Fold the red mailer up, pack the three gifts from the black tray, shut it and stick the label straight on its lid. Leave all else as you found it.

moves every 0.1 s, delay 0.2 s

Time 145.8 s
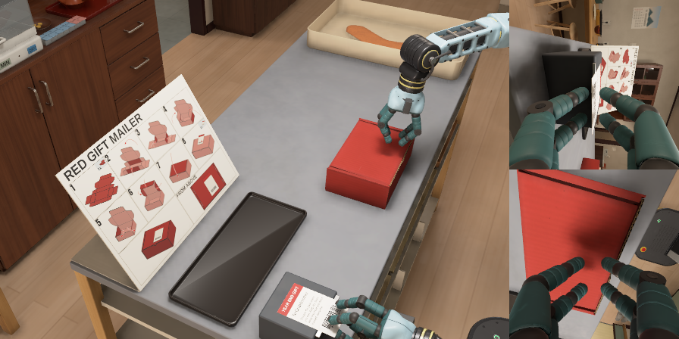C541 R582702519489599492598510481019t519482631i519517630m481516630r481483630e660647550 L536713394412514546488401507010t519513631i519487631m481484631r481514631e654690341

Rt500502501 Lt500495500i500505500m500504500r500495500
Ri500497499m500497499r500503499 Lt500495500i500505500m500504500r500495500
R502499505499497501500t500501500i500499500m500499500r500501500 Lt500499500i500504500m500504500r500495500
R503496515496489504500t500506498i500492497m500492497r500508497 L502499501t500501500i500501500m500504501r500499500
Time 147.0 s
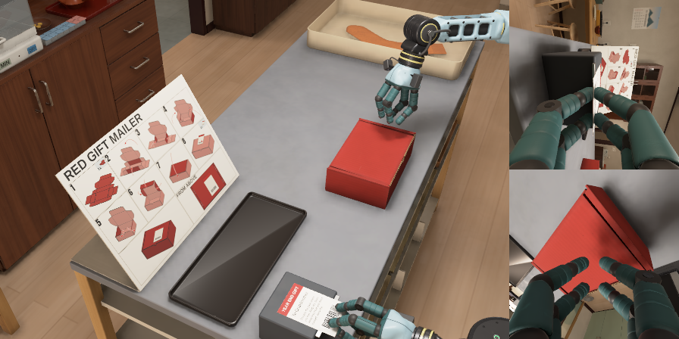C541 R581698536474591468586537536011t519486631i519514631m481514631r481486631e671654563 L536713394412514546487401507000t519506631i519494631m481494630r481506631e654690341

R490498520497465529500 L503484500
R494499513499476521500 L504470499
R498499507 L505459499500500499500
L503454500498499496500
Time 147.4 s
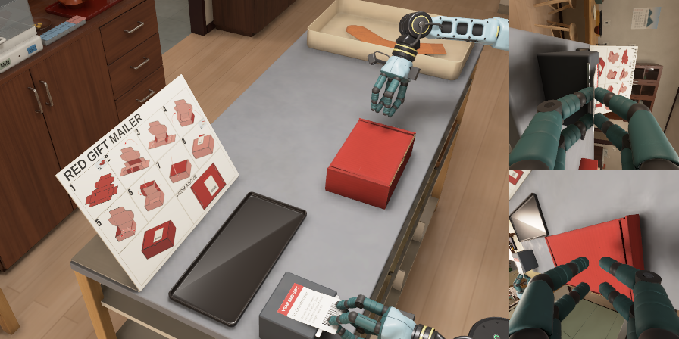C541 R577697543466580451549560563011t519486631i519514631m481514631r481486631e673661566 L536710394412515546487401507000t519506631i519495631m481494630r481505631e654688341

L501453503496499493500
L502456513495500490500
L508466539494501489500e477442502
L512477566494501488500e466467506
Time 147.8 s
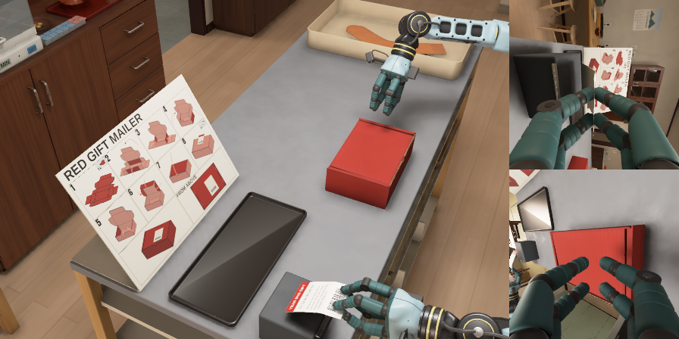C541 R577697543464578448540563566011t519486631i519514631m481514631r481486631e673663566 L536695393413522544481402510000t519506631i519495631m481494630r481505631e653668337

L508485587494500488500
L503490596494500488500
L503492598495500491500
L508493597496500493500
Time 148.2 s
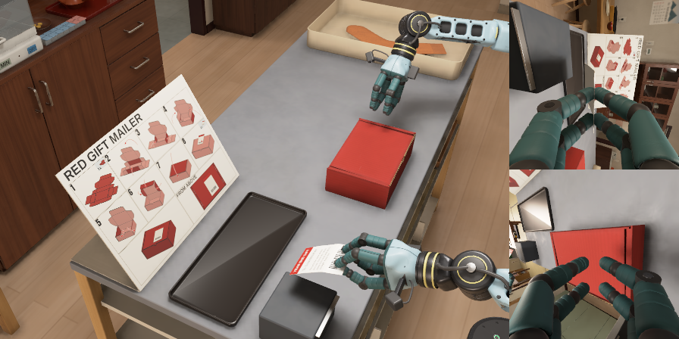C541 R577697543464578448541563566011t519486631i519514631m481514631r481486631e673663566 L538689413416534543470406516000t519506631i519495631m481494630r481505631e644660338

L515494593
L522495589
L529496585
L536496582
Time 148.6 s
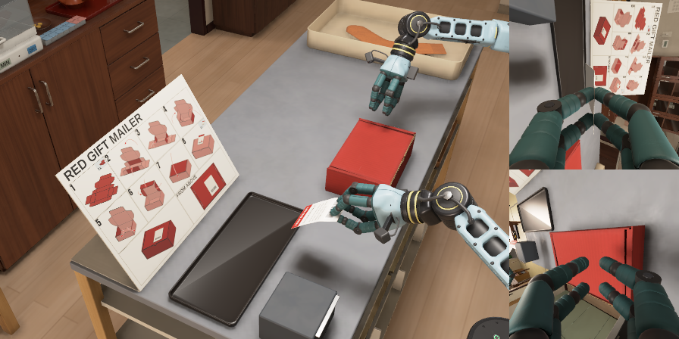C541 R577697543464578448541563566011t519486631i519514631m481514631r481486631e673663566 L540688443420543541462410520000t519506631i519495631m481494630r481505631e619665349

L543497578e453514569
L551498574
L559500569
L562503567
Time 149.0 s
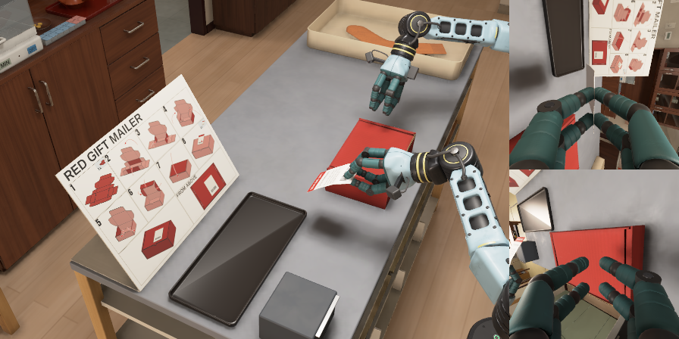C541 R577697544464578448541563566011t519486631i519514631m481514631r481486631e673663566 L550687469419543541462410519000t519506631i519495631m481494630r481505631e601672368

L556505570
L547506575e491503592
L539507579e500498592
L533506575
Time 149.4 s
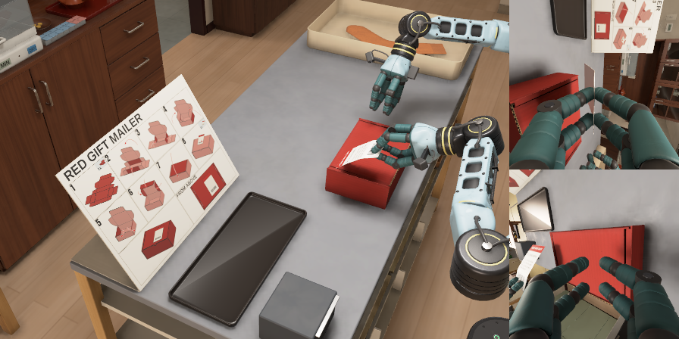C541 R577697544464578448541563566011t519486631i519514631m481514631r481486631e673663566 L570689495419543541462410519000t519506631i519495631m481494630r481505631e590675401

L523504554
hold
L506500510
hold
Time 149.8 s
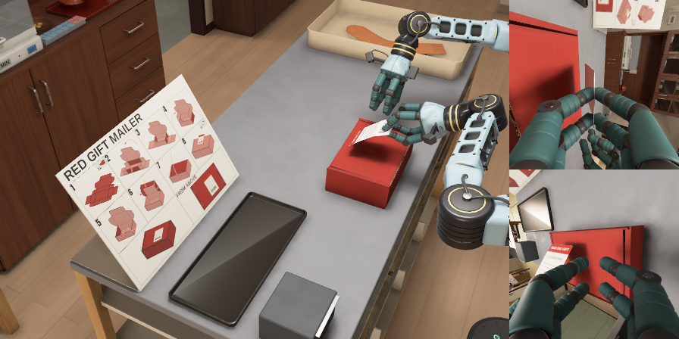C541 R577697544464577448541563566011t519486631i519514631m481514631r481486631e673663566 L577690514419543540462410520000t519506631i519495631m481494630r481505631e592675420

hold
hold
hold
hold
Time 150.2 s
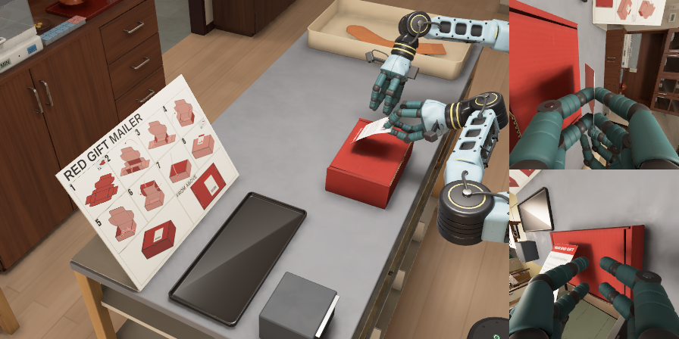C541 R577697544464578448541563566011t519486631i519514631m481514631r481486631e673663566 L578690515419542541462409519000t519506631i519495631m481494630r481505631e592674423

R500499498 L500500498
R500499497
hold
hold
hold
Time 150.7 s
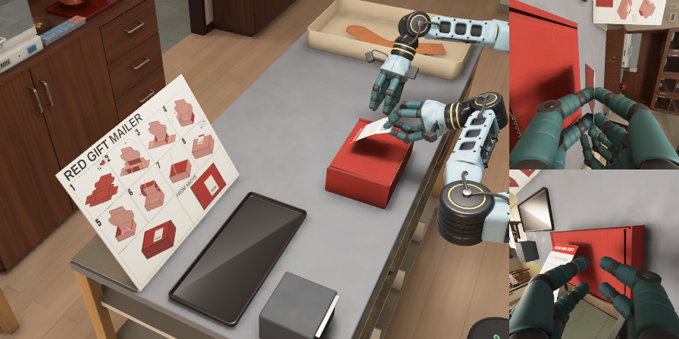C541 R577697543464577448541563566011t519486631i519514631m481514631r481486631e673663566 L578691515419543541462409520000t519506631i519495631m481494630r481505631e592675423

R501499499 L501501499
L501510502500499500500
L500520505500498499500
R501499499 L501524504497498495500
R500499497 L503523501495499490500
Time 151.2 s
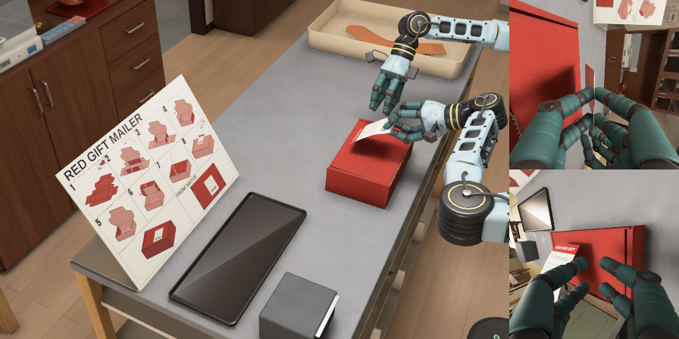C541 R577697543464578448541563566011t519486631i519514631m481514631r481486631e673663566 L578691515419543541462410520000t519506631i519495631m481494630r481505631e592675423

R494500489 L504520498491500483500
R487502478 L504516498489500477500
R479507466 L501514498486500473500
R473512457 L500513499485500471500
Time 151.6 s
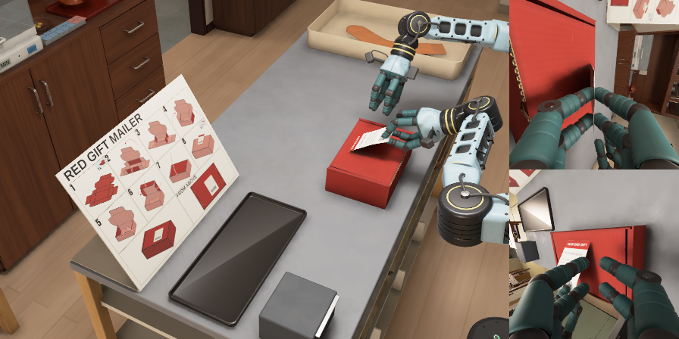C541 R576697542464577448541563566011t519486631i519514631m481514631r481486631e671663565 L579700516425555536451416524000t519506631i519495631m481494630r481505631e593678425

R473517457 L498512500485500470500
R477520461 L497510502487500472500
R484521471 L498507501491500480500
R490520481
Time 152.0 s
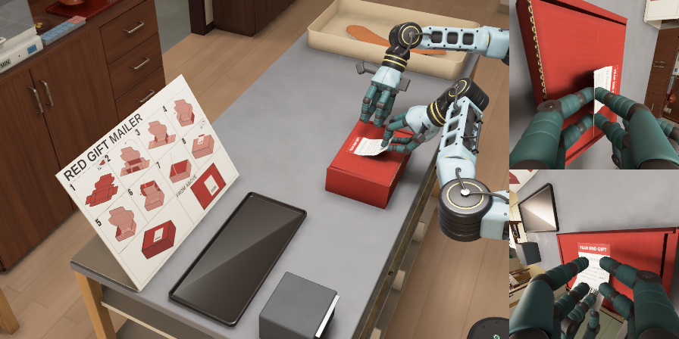C541 R568700531464578448541563566011t519486631i519514631m481514631r481486631e665664559 L579705516443577527431437535000t519506631i519495631m481494630r481505631e594677428

R495517490
R499515495
R500512498
R501510499
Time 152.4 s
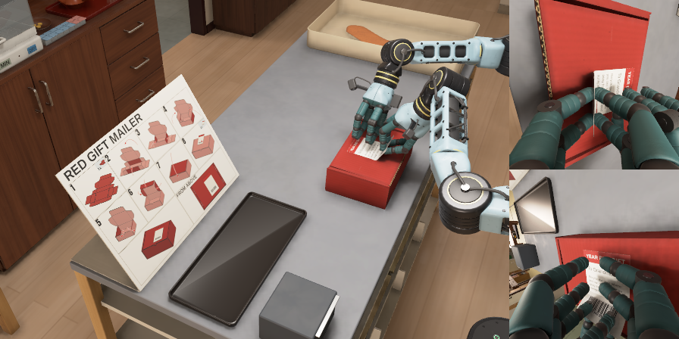C541 R564707524464578448541563566011t519486631i519514631m481514631r481486631e661667555 L578707516457588520421453539000t519506631i519495631m481494630r481505631e595676431

R501509499
Rm500504501 Li500521488m500516491
Ri500506502m500506502
Ri500507503m500508503
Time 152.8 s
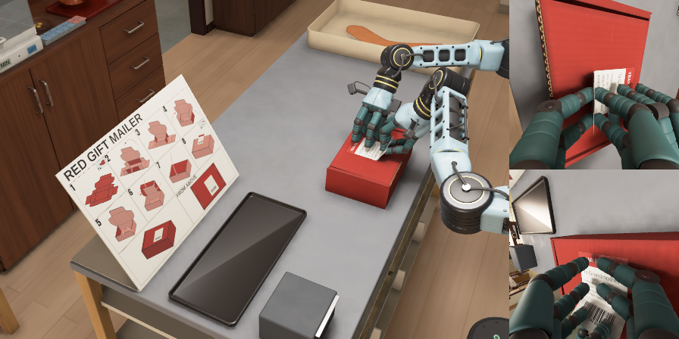C541 R564709524463577448540563566007t519486631i519510629m481509629r481486631e661668555 L578707516457588520421453539000t519506631i519495631m481494630r481505631e595676431

Ri500509504m500510504
Ri500510504m500511504
Ri500511504m500512505 Lt500491496i500516492m500512494r500485493
Ri500512504m500513505 Lt500497499i500506498m500504498r500495498
Ri500513504m500514505 Lt500501500i500499500m500499500r500501500
Ri500513505m500515505 Lt500503500i500497500m500497500r500503500
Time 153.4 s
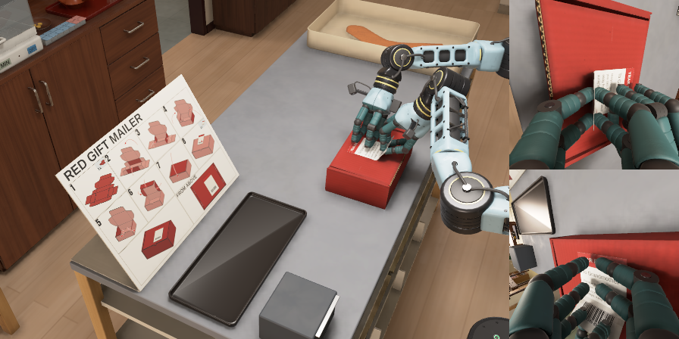C541 R564709524463577448540563566007t519486631i519509629m481509629r481486631e661668555 L578707516457588520421453539000t519506631i519495631m481494630r481505631e595677431

Ri500514505m500515505 Lt500505500i500495500m500495500r500505500
Ri500515505m500516505 Lt500508500i500490499m500491500r500509499
Rm500517505 Lt500506500i500490499m500494500
Ri500516504m500517505 Li500492499r500505500
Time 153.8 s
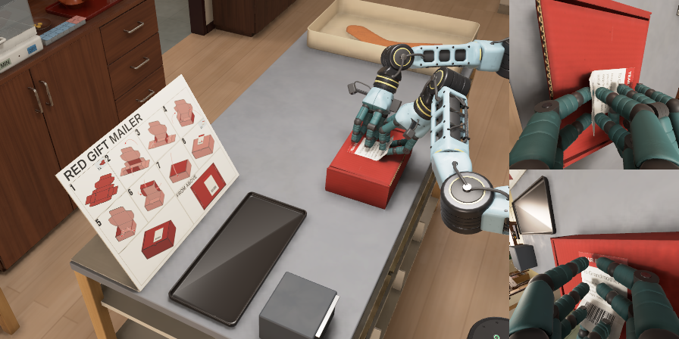C541 R564709524463577448540563566008t519486631i519510630m481510630r481486631e660668555 L578707516457588520421453539003t519510631i519491632m481490631r481509631e595676431

Rm500518505 Li500495499
Ri500517504m500519505 L503500498
Ri500518505 L506501497i500499499
Rm500520505 L508502495
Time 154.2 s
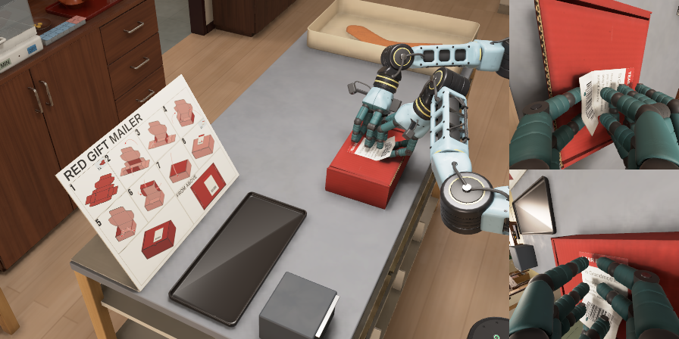C541 R564709524463577448540563566008t519486631i519511630m481510630r481486631e661668555 L578707516457588520421453539017t519515631i519482631m481485631r481515631e595677431

Ri500519505m500521505 L509502495499500499500i500501500
hold
Ri500519504m500522504
Ri500520504m500522504 Li500501500
